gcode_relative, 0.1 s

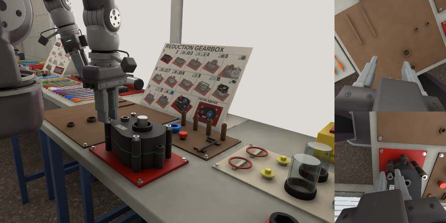R 287 -111 981, 0 0 -100, 97 26 0, 21. L 374 192 1047, 25 -17 -95, -59 -80 -1, 57. Base. Camera 13 -607 1168, 66 69 -30, 73 -69 3

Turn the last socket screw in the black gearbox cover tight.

T1 G91 G1 X0.0 Y0.0 Z0.0 A0.1 B0.2 C13.1 S20.7
